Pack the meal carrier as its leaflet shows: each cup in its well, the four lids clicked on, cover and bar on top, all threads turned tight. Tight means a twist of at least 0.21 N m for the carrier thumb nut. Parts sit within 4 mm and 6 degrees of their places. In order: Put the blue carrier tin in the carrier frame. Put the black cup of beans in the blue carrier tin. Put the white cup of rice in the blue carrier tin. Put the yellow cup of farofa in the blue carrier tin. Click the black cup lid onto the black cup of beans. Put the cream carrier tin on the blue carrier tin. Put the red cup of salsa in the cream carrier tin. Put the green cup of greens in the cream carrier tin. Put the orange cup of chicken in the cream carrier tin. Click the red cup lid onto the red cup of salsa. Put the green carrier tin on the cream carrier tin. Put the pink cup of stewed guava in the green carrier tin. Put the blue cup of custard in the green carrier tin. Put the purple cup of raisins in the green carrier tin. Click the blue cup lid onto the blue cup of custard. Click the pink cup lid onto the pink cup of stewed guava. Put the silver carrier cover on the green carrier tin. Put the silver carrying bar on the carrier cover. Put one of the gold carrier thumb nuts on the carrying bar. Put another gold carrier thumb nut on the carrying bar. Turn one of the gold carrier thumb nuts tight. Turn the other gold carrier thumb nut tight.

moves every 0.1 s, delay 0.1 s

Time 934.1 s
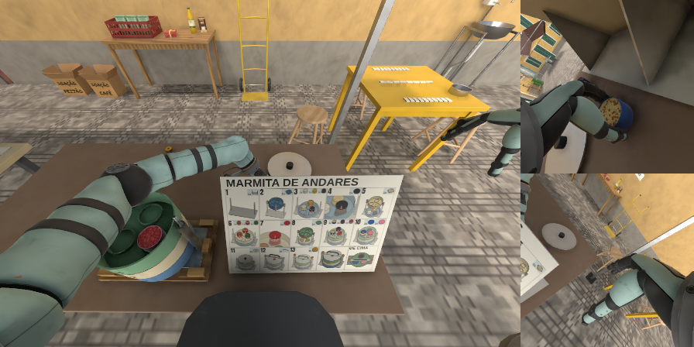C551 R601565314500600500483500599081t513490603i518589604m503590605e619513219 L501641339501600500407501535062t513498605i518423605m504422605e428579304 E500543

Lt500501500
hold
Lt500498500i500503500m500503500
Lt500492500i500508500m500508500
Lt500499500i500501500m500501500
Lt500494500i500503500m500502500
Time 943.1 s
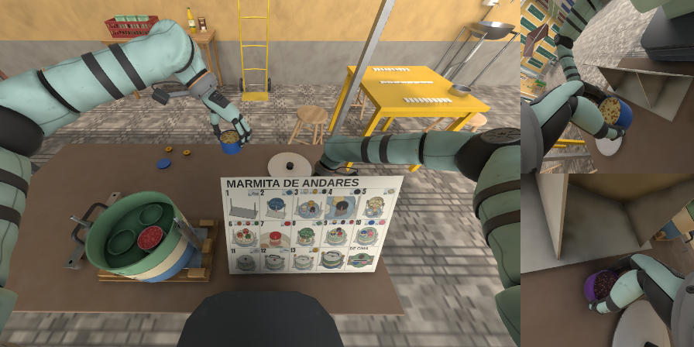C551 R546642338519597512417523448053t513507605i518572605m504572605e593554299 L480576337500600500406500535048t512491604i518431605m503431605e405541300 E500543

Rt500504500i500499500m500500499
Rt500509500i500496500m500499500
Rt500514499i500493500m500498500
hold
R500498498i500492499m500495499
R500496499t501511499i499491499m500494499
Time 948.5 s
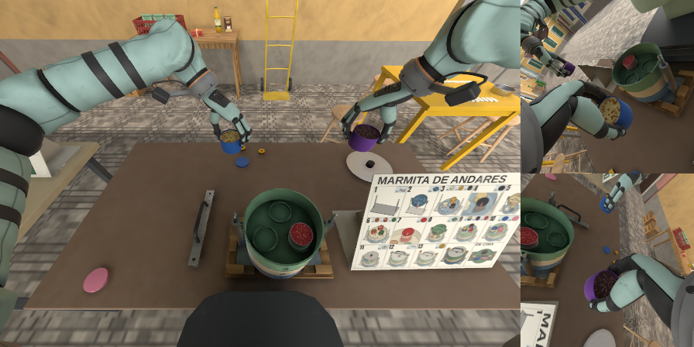C551 R556566329516598490418519553050t513509605i518571605m503571605e618517266 L480576337501600500406501535048t513491605i517431605m504432605e407541300 E500543

Rt500512499 Lt499488499i500507500
hold
hold
hold
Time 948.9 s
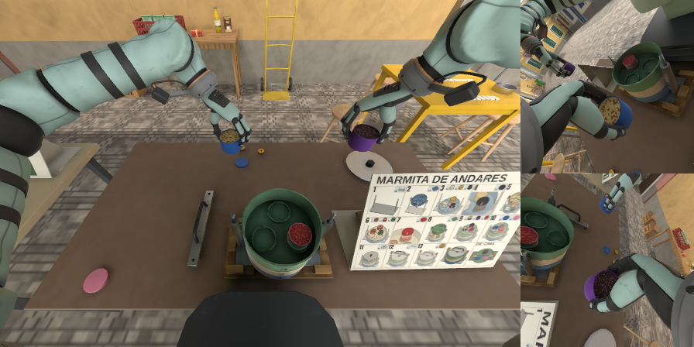C551 R555567329516598490417519553050t513509605i518571605m503571605e614517266 L479576337500600500406500535048t512491604i518430606m504431605e404541300 E500543

hold
hold
hold
hold
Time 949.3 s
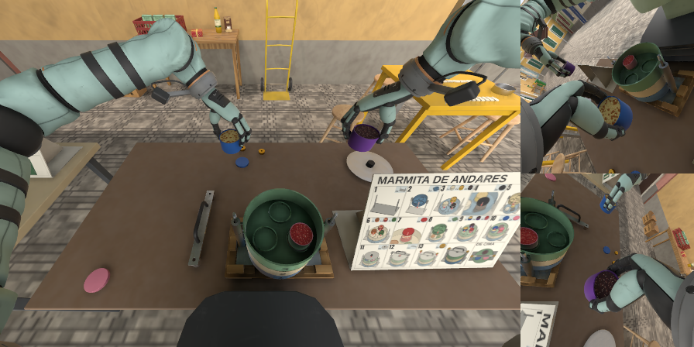C551 R555566329516598490418519553050t513509605i518571605m503571605e616517266 L480576337500600500406500535048t512491604i518430606m504431605e405541300 E500543

L500493499
L499487497
L501480493500501500500
L505476486500502500500
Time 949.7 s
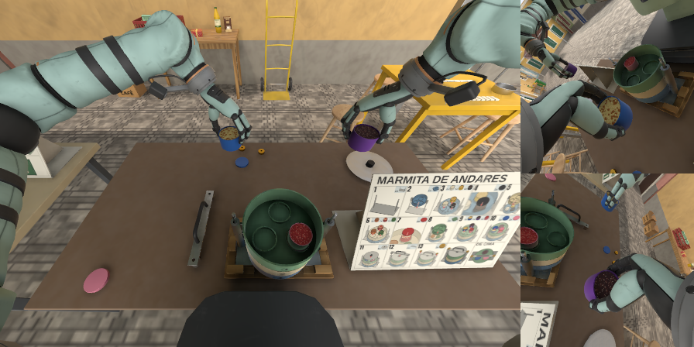C551 R555567329516598490418519553050t513509605i518571605m503571605e615517266 L480572337500600500407500536048t512491604i518430606m504431605e405540300 E500543

L511485473500503500500
L516499461500503500500t502488499i500508499m500504500
L518508456500504500500
L518512456499504500500
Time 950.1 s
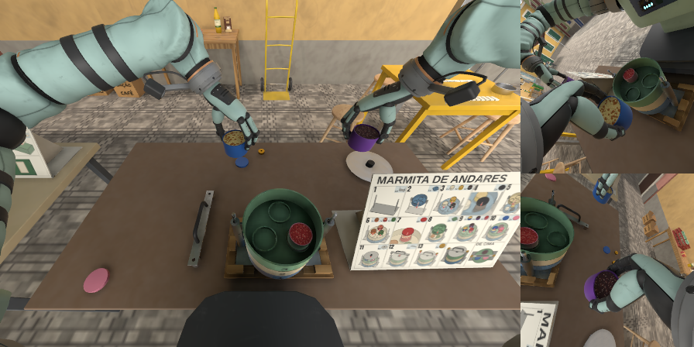C551 R555567329516598490418519553050t513509605i518571605m503571605e615517266 L485569324500600501408500540048t512491604i518431605m504431605e404537299 E500543

L518515457499504500500e501502501
L518517458500504500500
L517519459500504499500
L516521460499504499500
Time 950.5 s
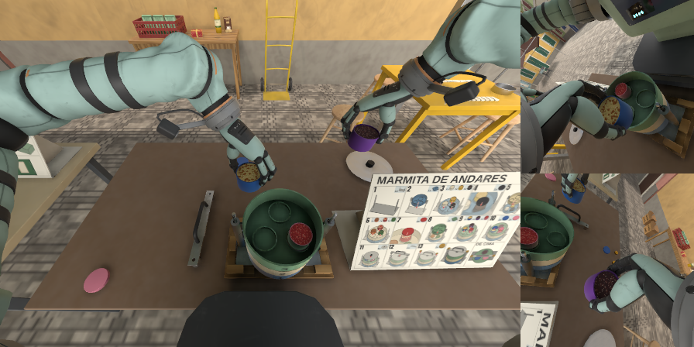C551 R555567329516598490418519553050t513509605i518571605m503571605e615517266 L494576306499600501411499545048t513491604i518431605m504431606e404537299 E500543

L516525462499503500500
L514528466499503500500
L509530475
L505530486500502499500
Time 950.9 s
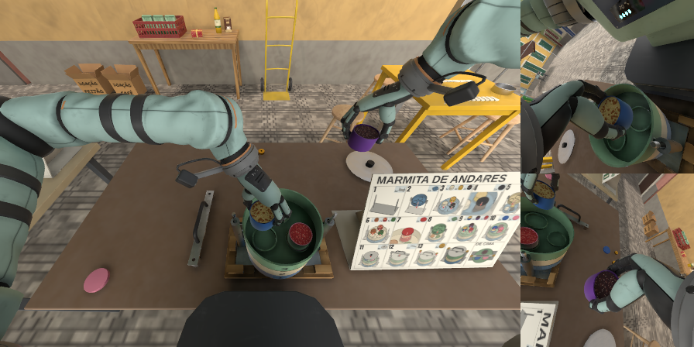C551 R555567329516598490418519553050t513509605i518571605m503571605e615517266 L500588291499600500413500549048t513491605i518431605m504431606e408543302 E500543

L501522494
L499513498
L499506499
hold
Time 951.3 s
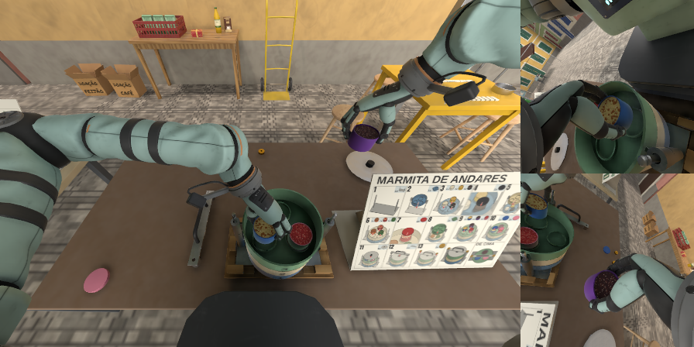C551 R555567329516598490418519553050t513509605i518571605m503571605e615517266 L501597289500600500414500550048t513491605i518431605m504431606e410549303 E500543

hold
hold
L499503499
L498509499t499488499m500504499
L498514499
